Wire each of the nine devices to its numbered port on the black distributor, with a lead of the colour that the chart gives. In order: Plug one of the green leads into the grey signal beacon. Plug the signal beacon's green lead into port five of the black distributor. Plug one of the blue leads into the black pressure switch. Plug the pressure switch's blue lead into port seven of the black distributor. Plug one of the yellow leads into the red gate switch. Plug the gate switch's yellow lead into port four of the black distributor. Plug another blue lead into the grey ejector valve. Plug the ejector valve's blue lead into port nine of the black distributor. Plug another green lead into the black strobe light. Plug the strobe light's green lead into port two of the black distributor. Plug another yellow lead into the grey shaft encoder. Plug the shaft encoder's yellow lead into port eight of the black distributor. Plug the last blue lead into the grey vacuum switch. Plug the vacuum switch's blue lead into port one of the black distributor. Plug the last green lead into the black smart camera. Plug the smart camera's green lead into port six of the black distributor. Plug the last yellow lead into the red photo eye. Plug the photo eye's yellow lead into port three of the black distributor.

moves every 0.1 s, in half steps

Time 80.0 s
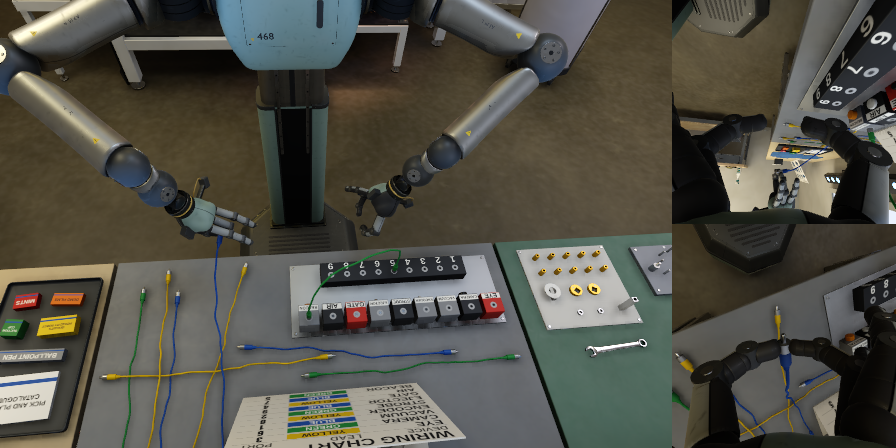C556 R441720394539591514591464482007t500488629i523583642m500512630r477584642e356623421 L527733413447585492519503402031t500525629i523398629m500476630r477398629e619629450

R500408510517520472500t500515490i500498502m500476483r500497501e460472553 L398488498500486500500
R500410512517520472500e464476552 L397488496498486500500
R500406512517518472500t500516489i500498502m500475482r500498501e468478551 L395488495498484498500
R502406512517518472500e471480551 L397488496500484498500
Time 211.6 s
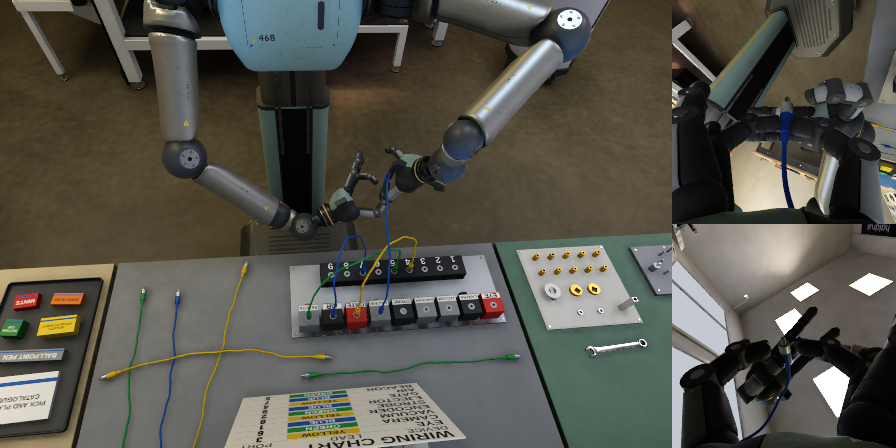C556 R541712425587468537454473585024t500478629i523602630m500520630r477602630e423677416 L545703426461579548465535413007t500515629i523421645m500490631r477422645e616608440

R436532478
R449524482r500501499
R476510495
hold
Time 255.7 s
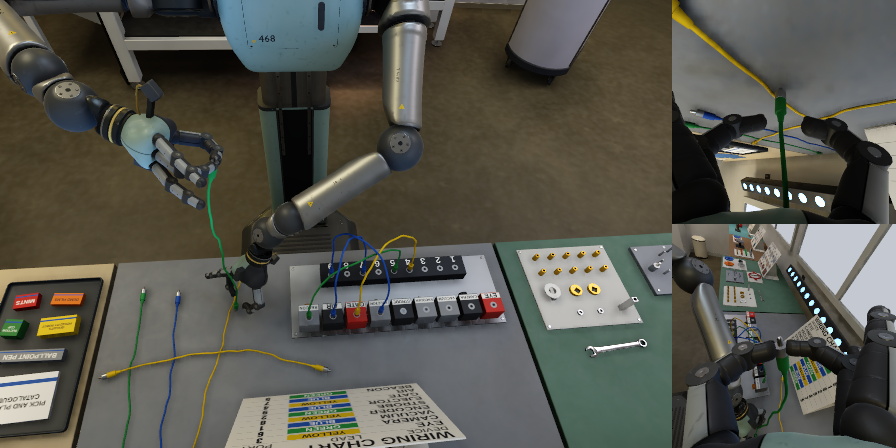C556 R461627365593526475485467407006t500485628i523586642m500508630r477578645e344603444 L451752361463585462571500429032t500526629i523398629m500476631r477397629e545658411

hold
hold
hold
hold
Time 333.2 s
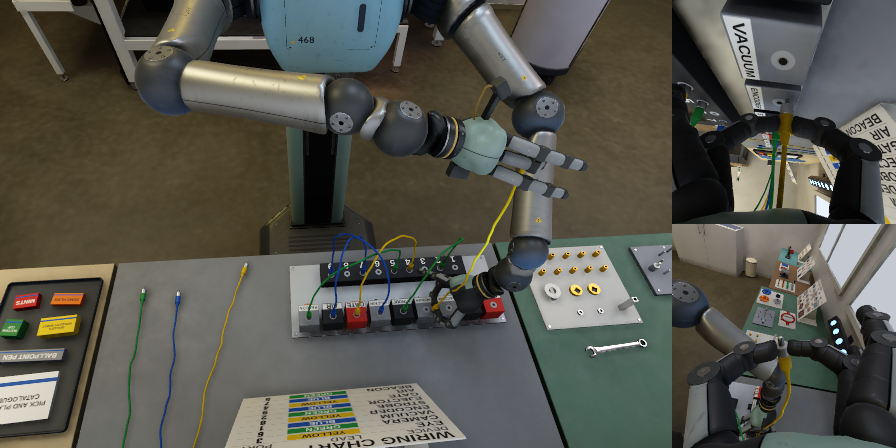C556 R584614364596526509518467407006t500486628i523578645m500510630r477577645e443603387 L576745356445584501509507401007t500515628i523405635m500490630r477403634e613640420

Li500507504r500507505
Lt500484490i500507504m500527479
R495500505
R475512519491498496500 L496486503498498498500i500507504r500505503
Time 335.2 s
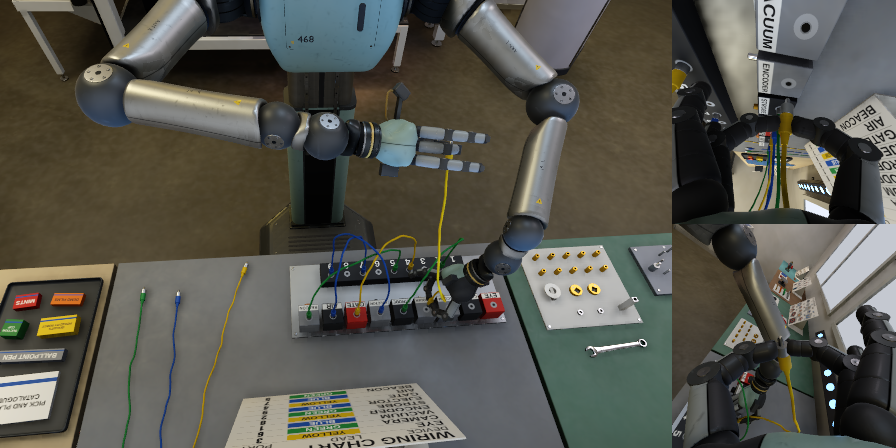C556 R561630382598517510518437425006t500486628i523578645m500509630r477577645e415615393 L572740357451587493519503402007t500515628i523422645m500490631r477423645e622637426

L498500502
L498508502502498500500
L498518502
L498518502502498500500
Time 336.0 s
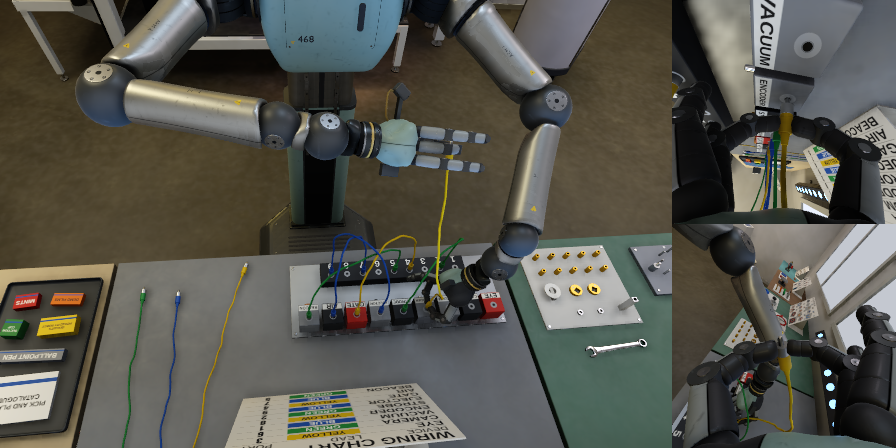C556 R561630382598517510518437425006t500486628i523578645m500509630r477577645e415615393 L572745357451587494520504402007t500515628i523422645m500490631r477423645e619640425

L499512504
L501516504
L501520504500500500500
L501522506
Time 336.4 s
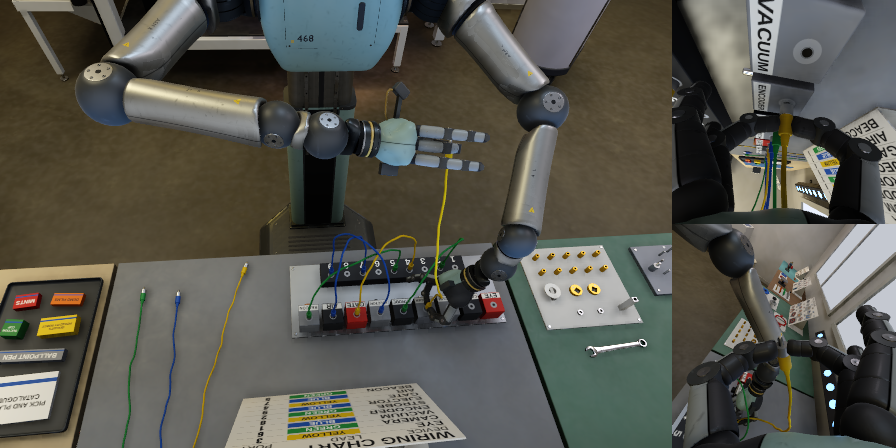C556 R560630382598517510518437425006t500486628i523578645m500509630r477577645e415615393 L572747357451587493520504402007t500515628i523422645m500490630r477423645e618641425

L503526505
hold
Lt500484491m500527481
hold
hold
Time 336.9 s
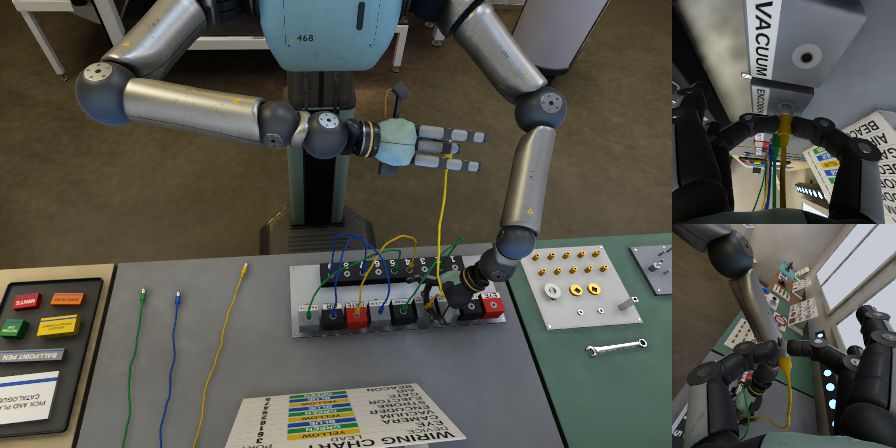C556 R560630382598517510518437425006t500486628i523578645m500509630r477577645e415615393 L572747357450587493520503402007t500514627i523422645m500489630r477423645e618642424

L501512506
L501506504
L499502504
L498496502
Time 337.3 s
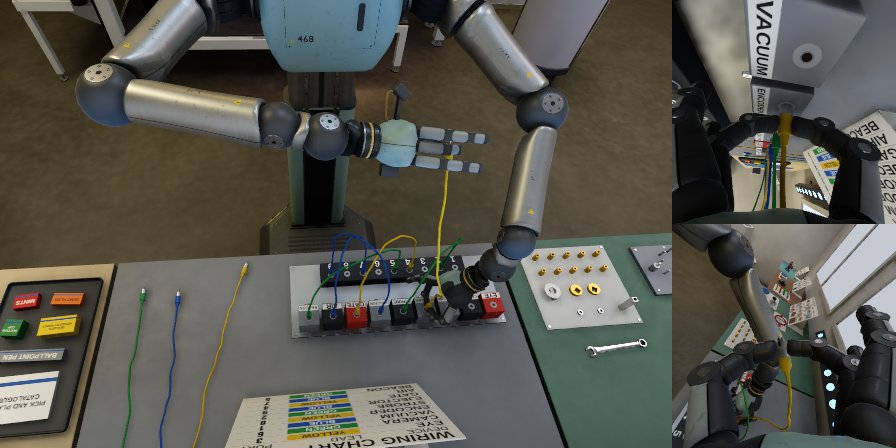C556 R561630382598517510518437425006t500486628i523578645m500509630r477577645e415616393 L572747357451587493520504402007t500514628i523422645m500490630r477423645e618641425

L496496503
hold
Lt500485490m500527479
hold
Lt500488493m500522485
Lt500496498m500508496
Lt500501500m500501500
Lm500499500
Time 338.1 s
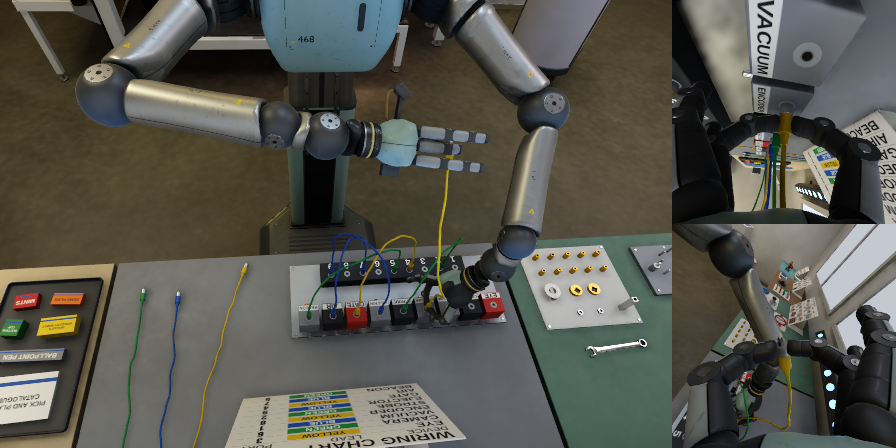C556 R561630382598517510518437425006t500486628i523578645m500509630r477577645e415615393 L572747357451587494520504402009t500516628i523422645m500489631r477423645e619641425

Lt500501500
Lt500501500m500499500
Lt500503500i500497499m500497500r500497499
Lt500507501i500490495m500491499r500490495
Lt500510502i500484491m500490499r500486493
Lt500506500i500484490m500494499r500483490
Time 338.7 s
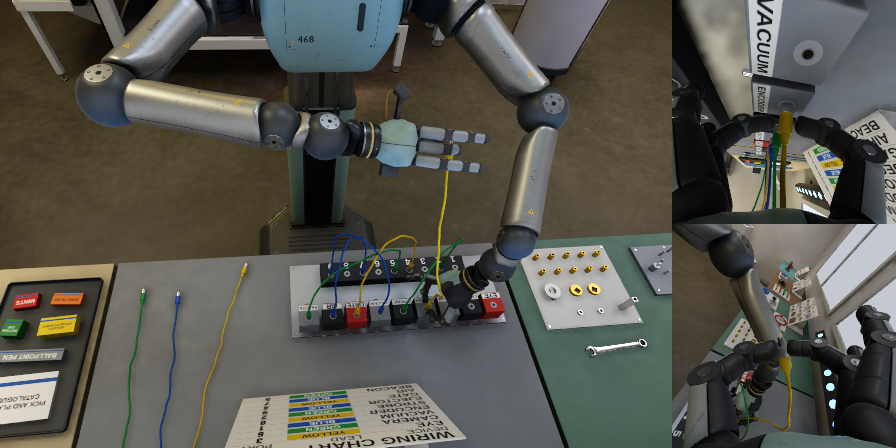C556 R561630382598517509518437425006t500486628i523578645m500509630r477577645e415615393 L572747357451587494520504402021t500521629i523414641m500482631r477415641e618641425

Lt500502500i500487491
Lt500498500i500490492r500489492
L502494502t500499500m500499500r500492494
L513476504t500502500i500495496m500496500
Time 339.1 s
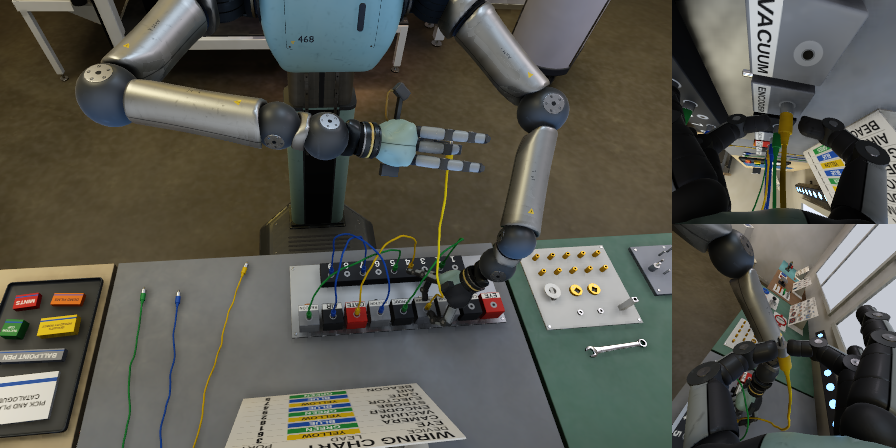C556 R561630382598517510518437425006t500486628i523578645m500509630r477577645e415615393 L572747357451587494520504402025t500523629i523400631m500480630r477401632e619641425

L523454503
L532446496r500499499
L538446484m500499500
L545448469
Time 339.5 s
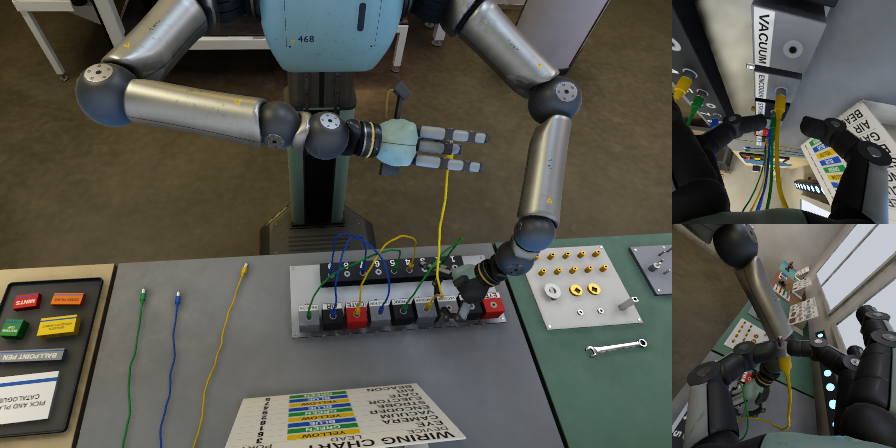C556 R561630382598517510518437425006t500486628i523578645m500509630r477577645e415615393 L579737356451587493520504402031t500525629i523397629m500476631r477398630e623635426

R496502503498500498500 L548450456
R498516519487500495500 L545446452r500498498
R497530537473500489500 L540438457
R497536547467500486500 L529424472
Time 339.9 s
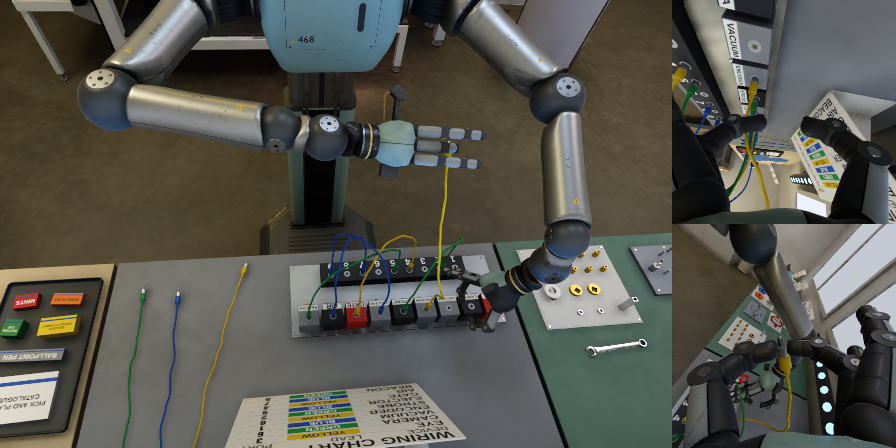C556 R561634385599514508516429432006t500486628i523578645m500509630r477577645e414619393 L589726346451587494520504402032t500525628i523397629m500476631r477399631e618629420

R498538549467500486500 L519410482
R499536547467500486500 L514404489
R499538547467500486500e501536506 L511400492
R499538545467500486500e504540507 L509400492
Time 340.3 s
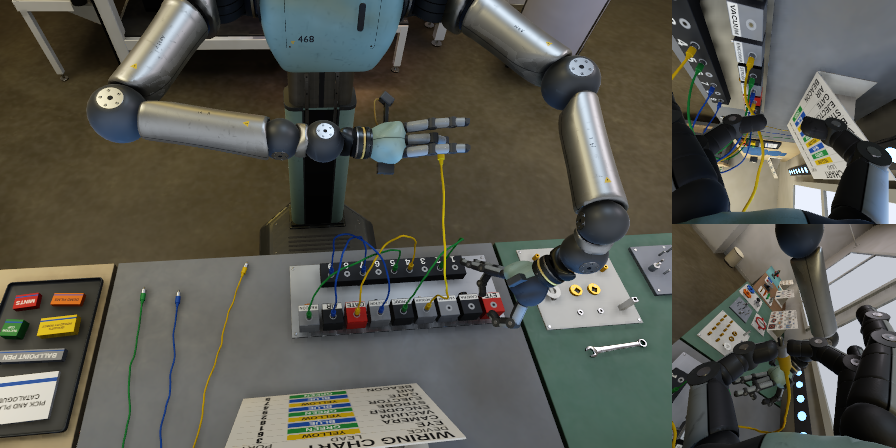C556 R561642395600505506508413452006t500486628i523578645m500509630r477577645e413628395 L594705342451587493520504402032t500525629i523397629m500476631r477399631e620618419

R499538545467500486500e506546509 L509404494
R499538545467500486500 L510414508502502500500
R499536545467500486500 L510428529504504501500e512448510
R501536545467500486500 L511450555506506501500e532452528
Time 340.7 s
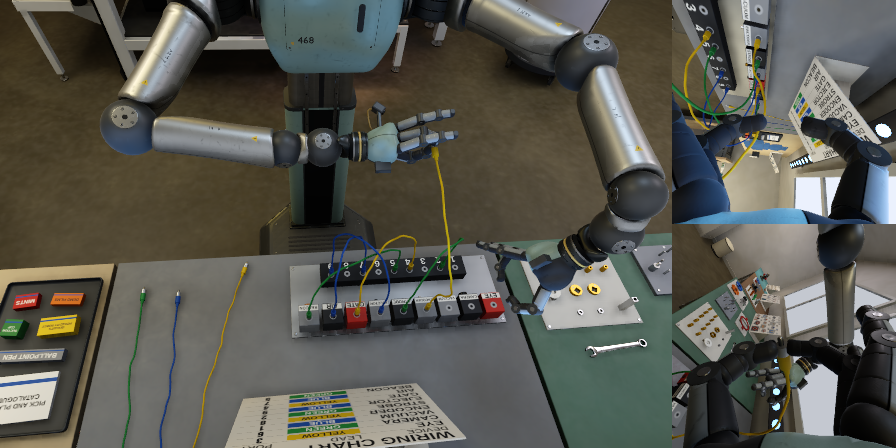C556 R561650405600497506498403475006t500486628i523578645m500509630r477577645e414638397 L596687343451587495519505402032t500525629i523397629m500476631r477399631e622607421

R501540545465500487500 L514466579506506501500e542464549
R503538544465500487500 L513482595508506500500e548476558
R504540540467500488500 L513490604510508500500e544482558
R505542536467500488500 L513492604511510502500e540488557
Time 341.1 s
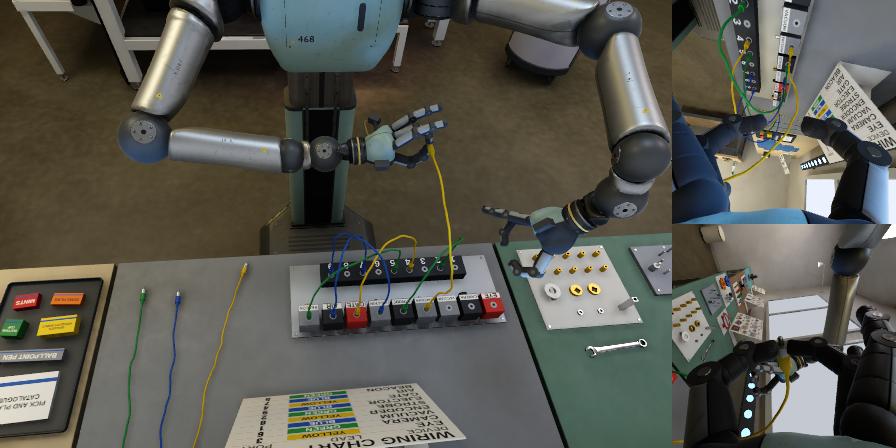C556 R562659414599489508488401501006t500486628i523578645m500509630r477577645e418647400 L600682362451587502514510402032t500525629i523397629m500476631r477399631e634600435

R507542533467500486500 L513492604511510502500e536490558
R510542531467500486500 L513490604510508500500e530486557
R512542528467500486500 L513490604510508500500e528490558
R515546525467500486500 L511492606510508500500
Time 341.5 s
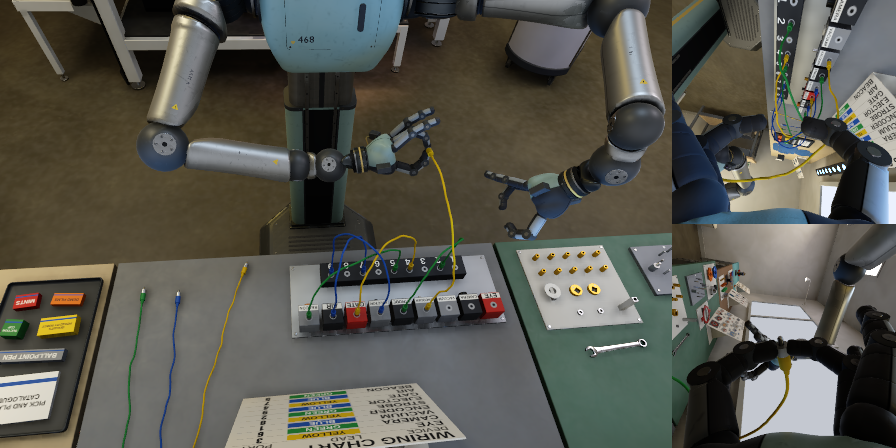C556 R565668420597481512478406525006t500486628i523578645m500509630r477577645e423655402 L603680384450586511508517402032t500525629i523397629m500476631r477399631e642598450

R519546523467500488500 L511494604512510500500
R520546520467500488500 L508502600512510500500
R522546516467500486500 L501512594511508502500
R522550516467500486500 L494524591510508500500
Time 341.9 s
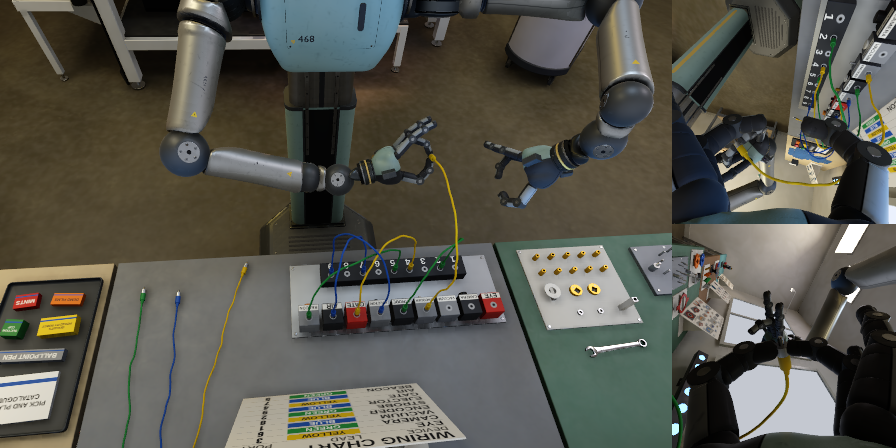C556 R569679424595475518469418548006t500486628i523578645m500509630r477577645e432662405 L605681406451585521502525403032t500525629i523397629m500476631r477399631e647602463

R522548516467500488500 L488534584510508500500
R522548516467500488500 L480544582510508500500
R524548516467500486500e556522513 L476550574510510498500
R521546514467502488500 L471546561508512498500
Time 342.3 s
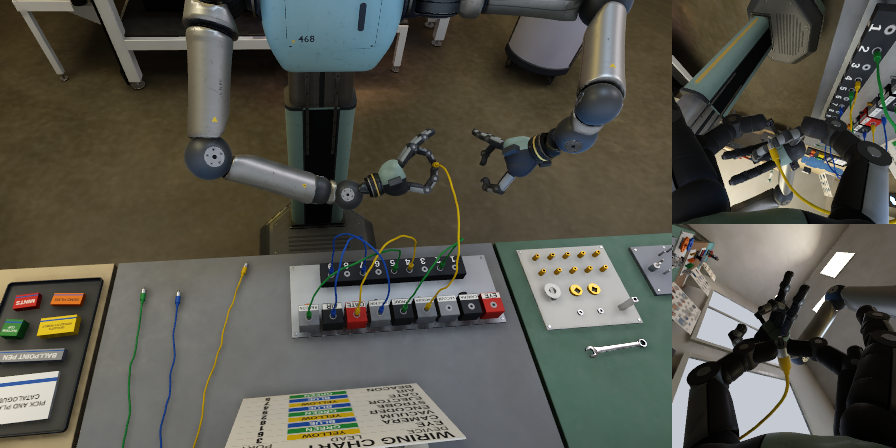C556 R575689428592471525461436566006t500486628i523578645m500509630r477577645e443667408 L601691424453583530496532405032t500525629i523397629m500476631r477399631e649607471

R519548513465502489500 L464542546506514499500
R512548510467500486500 L455530519504518499500e491490457
R507548507467500486500 L446518495502522500500
R502546502467500488500 L444510477500524500500
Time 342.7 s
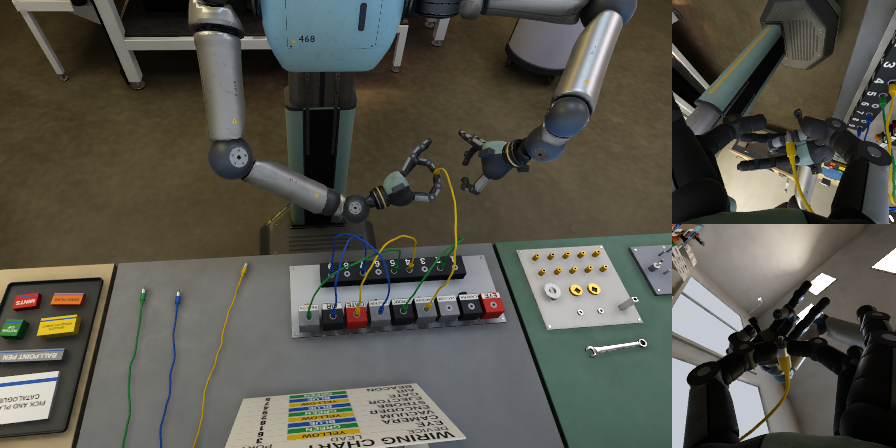C556 R578700430589469533456459580006t500486628i523578645m500509630r477577645e452672413 L593698429458582538484535408032t500525629i523397629m500476631r477399631e648606463

R498544502469500490500 L440512475500524500500
R498528502480500494500 L442510475500524500500
R499508504 L447508478500524500500
L465504489500514500500
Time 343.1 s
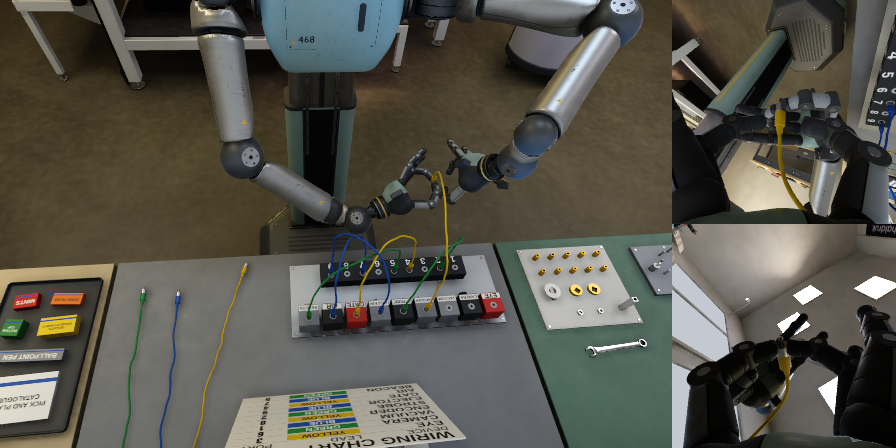C556 R578706430587469538454474585006t500486628i523578645m500509630r477577645e457675416 L581700423466582546467535412032t500525629i523397629m500476631r477399631e641604445

hold
L499500504498500500500
hold
L498498502
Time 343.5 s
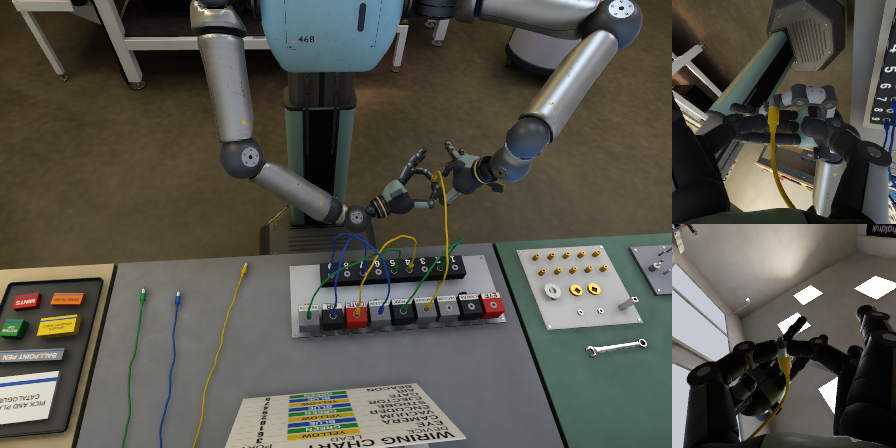C556 R578706430588470538454473585006t500486628i523578645m500509630r477577645e457674416 L580701423467582546465535413032t500525629i523397629m500476631r477399631e640604444

R496498501500500498500
hold
L496498499
hold
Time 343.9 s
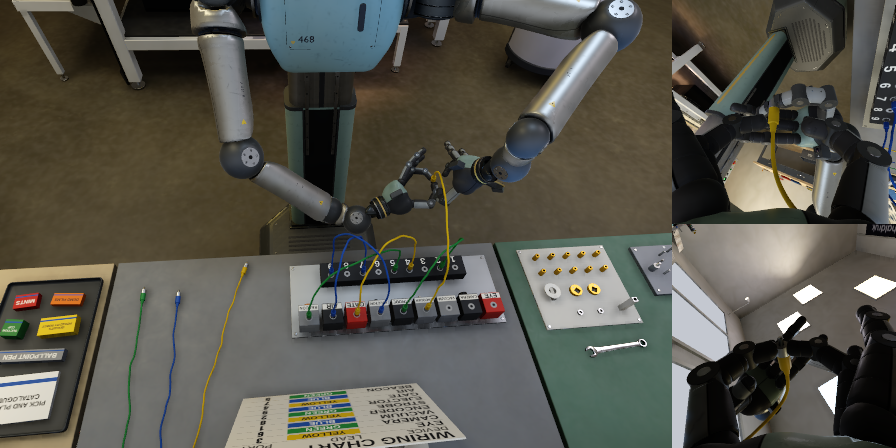C556 R578706430587469538454474585006t500486628i523578645m500509630r477577645e457675416 L579701423467582546465535413032t500525629i523397629m500476631r477399631e640604443

Rt500515491m500475480
hold
hold
L491504514502502498500
L485510527501502496500
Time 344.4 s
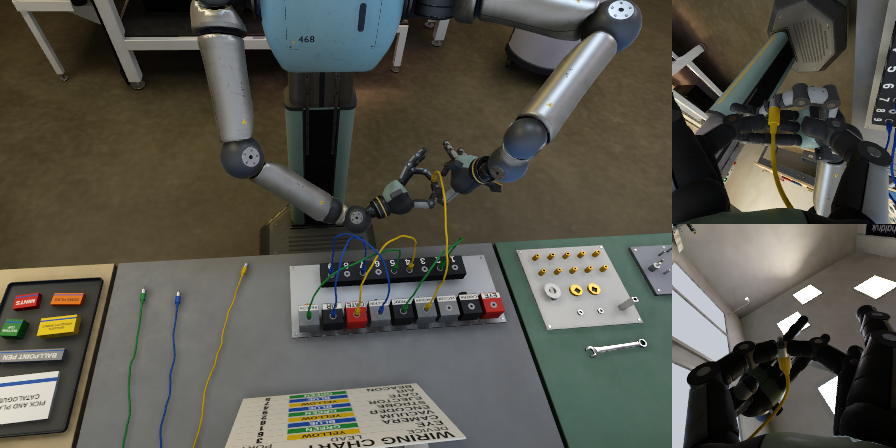C556 R578706430587469538454474585006t500486628i523578645m500509630r477577645e457675416 L578702424468582547465536414032t500525629i523397629m500476631r477399631e639604443

L484512532501502496500
L484510530501502496500
L489506518
R498498500 L495500507500500498500
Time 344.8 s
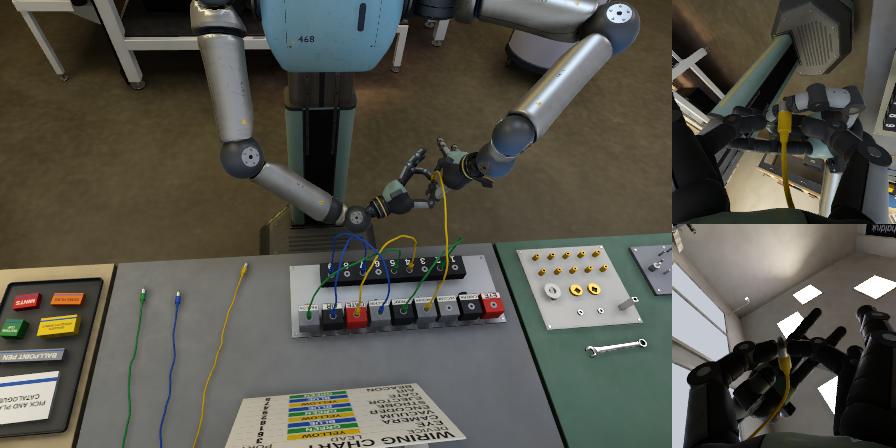C556 R578706430587469538454474585006t500486628i523578645m500509630r477577645e457675416 L576704429470583548465537414032t500525629i523397629m500476631r477399631e640606443

L498498502
Lt500498500m500502500r500498498
Lt500495500m500505500
hold
Lm500505500
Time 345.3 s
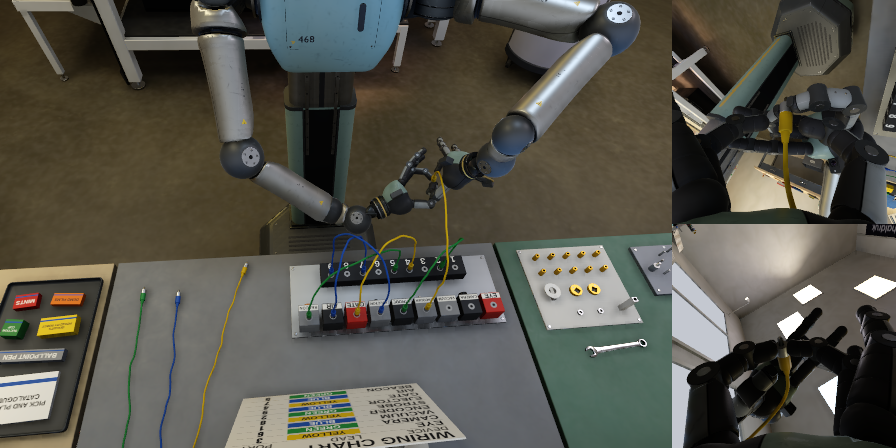C556 R578706430587469538454474585006t500486628i523578645m500509630r477577645e457675416 L576704429471583548465537414025t500522629i523397629m500479631r477400631e640606443

Lt500497500m500505500
Lm500505500
Lt500497500m500505500
Lt500497500m500505500
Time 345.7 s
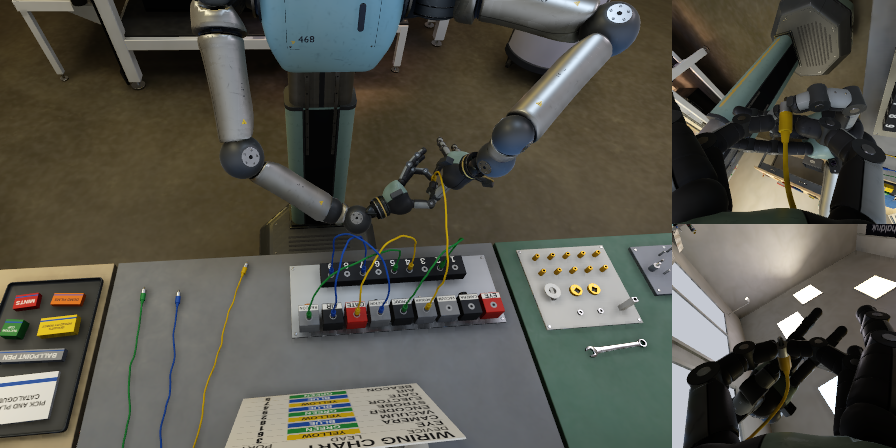C556 R578706430587469538454474585006t500486628i523578645m500509630r477577645e457675416 L576704429471583548465537414017t500520629i523397629m500485631r477400631e640606443

Lt500496500m500505500
Lt500496500m500505500
Lt500496500m500505500
Lt500501500m500501500
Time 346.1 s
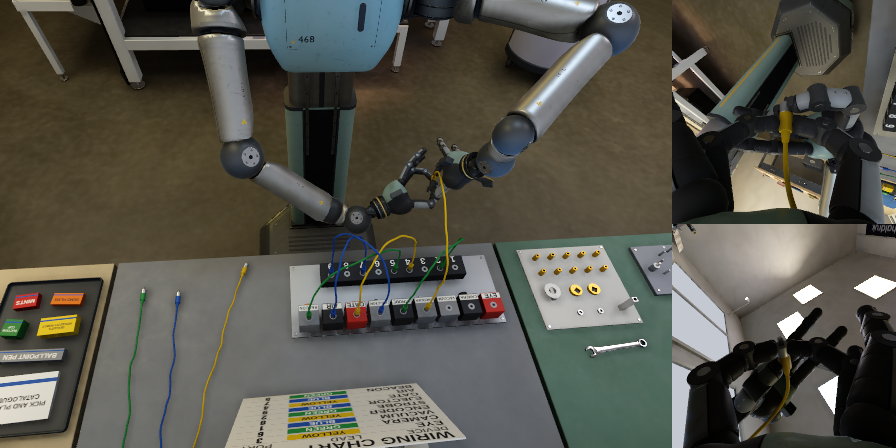C556 R578706430587469538454474585006t500486628i523578645m500509630r477577645e457675416 L576704429471583548465537414010t500517629i523397629m500489631r477400631e640606443

Lt500495496i500502502m500510494r500499499
Lt500488492i500505504m500519486r500502502
Lt500483488i500506505m500525479r500505504
Lt500484490i500506505m500524481r500507505
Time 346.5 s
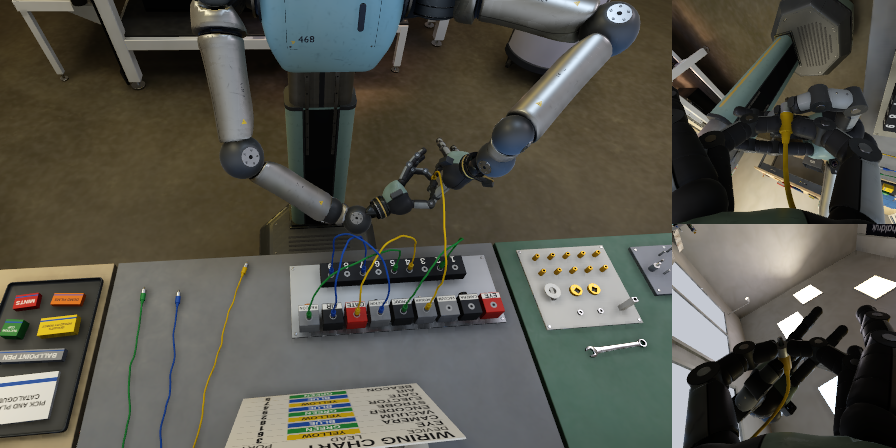C556 R578706430587469537454474585006t500486628i523578645m500509630r477577645e457675416 L576704429471583548465537414007t500515628i523401633m500490630r477402633e640606443

Lt500483490i500506505m500526481r500507505
Li500506505r500507505
Li500507505m500526480r500507504
Lr500507504
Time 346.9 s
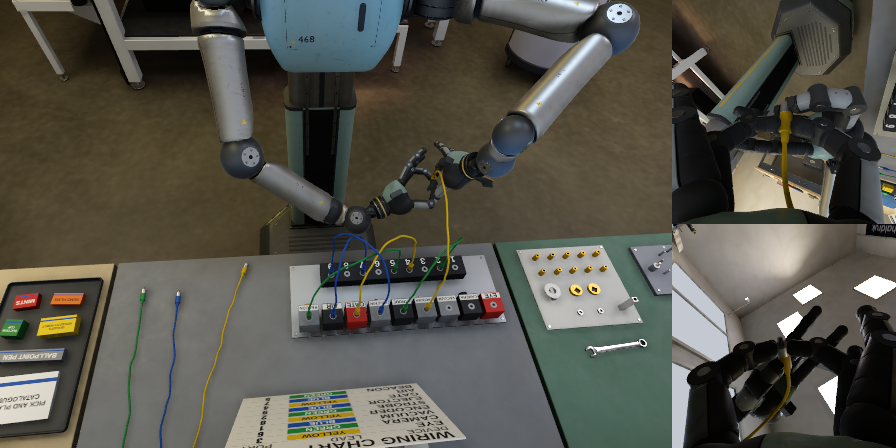C556 R578706430587469538454474585006t500486628i523578645m500509630r477577645e457675416 L576704429471583548465537414007t500515629i523408638m500490631r477410639e640606443

Rt500512493m500480486
Rt500504498m500492496 Li500503502m500527479r500507503
Rt500499500m500499500 Li500503502r500507503
Rm500500499
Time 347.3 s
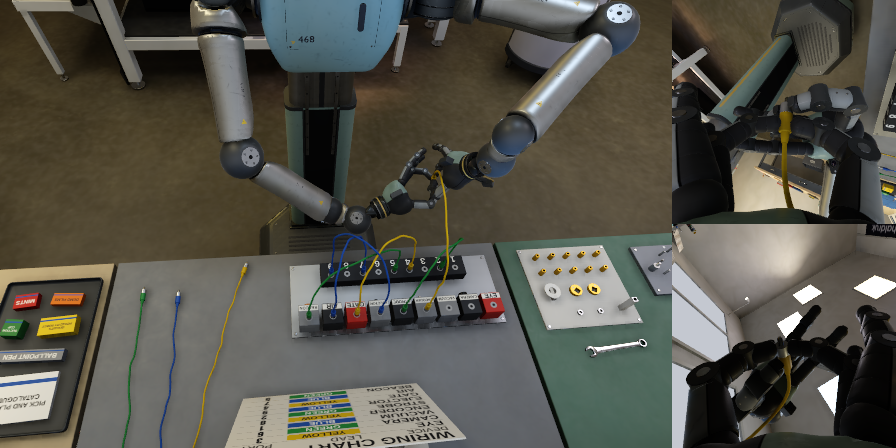C556 R578706430587469538454474585008t500484628i523578645m500510630r477577645e457675416 L576704429471583548465537414007t500515629i523412641m500490631r477418643e640606443

Rt500499500m500500499 Lr500504502
Rm500500499
Rt500497500i500502499m500502500r500502499
Rt500493500i500509495m500508500r500509495
Rt500491500i500514492m500511500r500514492
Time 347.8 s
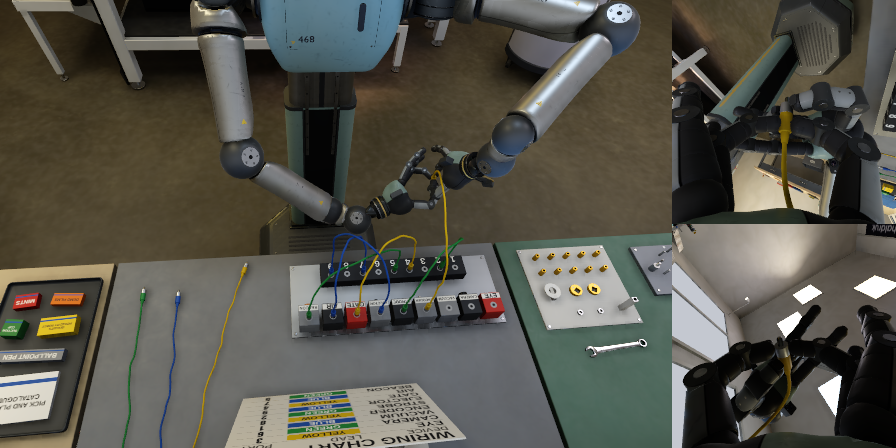C556 R578706430587469538454474585014t500481628i523580644m500513630r477579644e457675416 L576704429471583548465537414007t500515629i523414642m500490631r477422645e640606443

Rt500493500i500514492m500508500r500518489
Rt500498500i500512492m500504500r500515491
Rt500502500i500510493r500509494
R496500501i500508494m500499500r500506495
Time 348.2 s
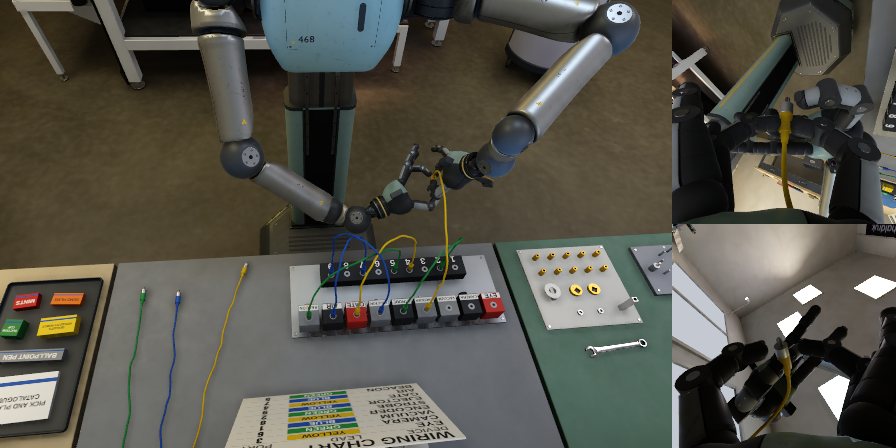C556 R578706430587469538454474585027t500476628i523595635m500521630r477598633e457675416 L576704429471583548465537414007t500515629i523414642m500490631r477422645e640606443

R485512499t500502501i500506496r500504496
R470526494i500505496
R454532487r500503498
R443532483
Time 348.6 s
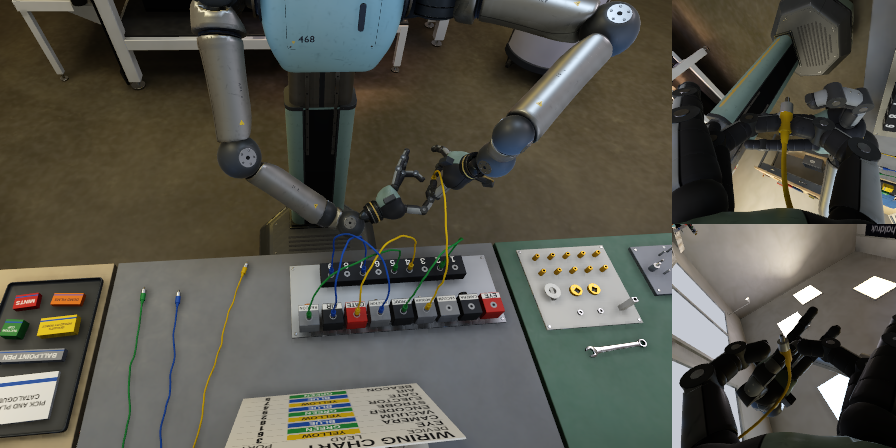C556 R573711428587469537454474585025t500478629i523601630m500520630r477602629e454677418 L576704429471583548465537414007t500515629i523414642m500490631r477422645e640606443

R439530480i500502498
R441528479i500503498
R463518489
hold
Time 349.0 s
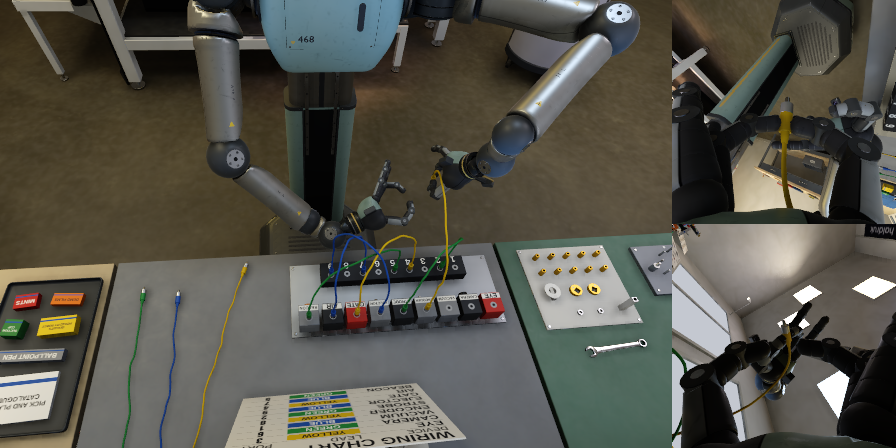C556 R562717424587469537454473585025t500478629i523601630m500520630r477603629e448679420 L576704429471583548465537414007t500515629i523414642m500490631r477422645e640606443

hold
hold
hold
hold
R498498500
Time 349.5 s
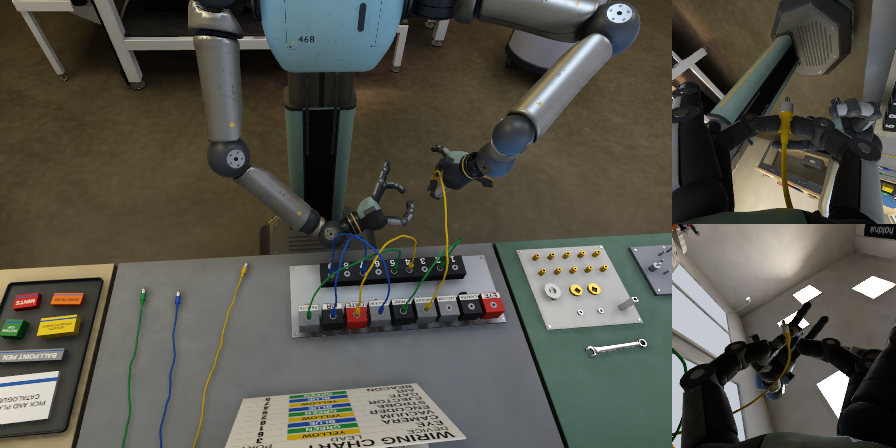C556 R562717424587469538454474585025t500478629i523603629m500520630r477603629e448679420 L576704429471583548465537414007t500515629i523414642m500490631r477422645e640606443

R498498498
R498498500 Lt500484490m500527478
hold
hold
R467500498498510513500t500499500m500502501
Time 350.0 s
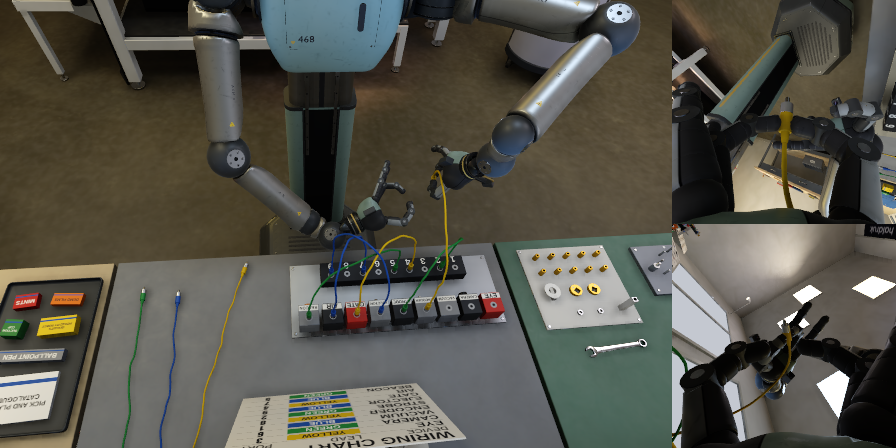C556 R562717424587469538454474585025t500478629i523603629m500520630r477603629e448679420 L576704429471583548465537414007t500515629i523414642m500490631r477422645e640606443

R436504497497520525500
R419506492498526529500m500502500
R422506495497524527500e397448474
R424506497496524529500e393456493
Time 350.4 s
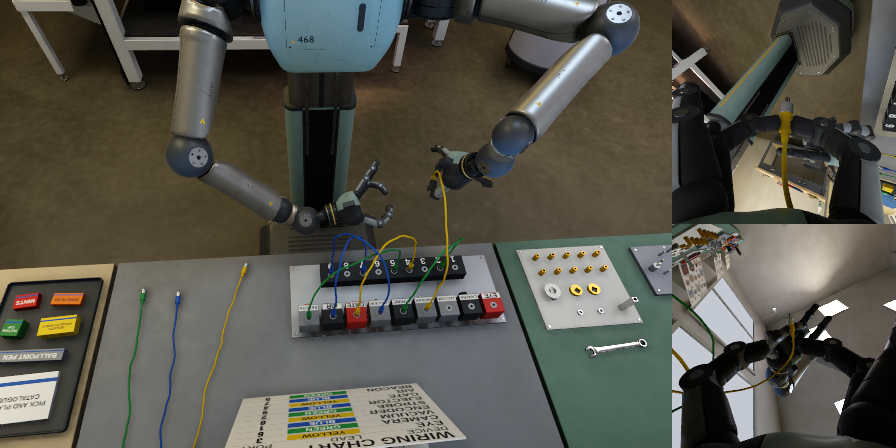C556 R547719422597488522475468592027t500477629i523603629m500522631r477603629e427668411 L576704429471583548465537414007t500515629i523414642m500490631r477422645e640606443

R428506496496524529500e396462511 Le497492495
R426506497498524529500e398466523
R425506495497522527500e408468529 L494500501500498500500
R425506495497522527500e413470536 L476512493496486501500
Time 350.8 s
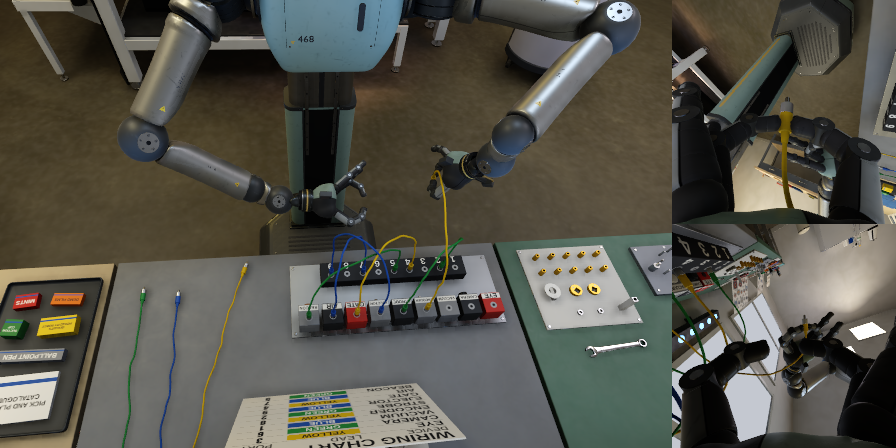C556 R531721420599510504500468595027t500477629i523603629m500522630r477603629e405660415 L576704429470583548466537414007t500515629i523414642m500490631r477422645e639605443

R427506494498524529500e422468538 L456522486490472502500
R428506496496524529500 L450528486490464502500
R428506496495524527500 L448528484489464504500
R429506494497524527500 L447530482489464504500
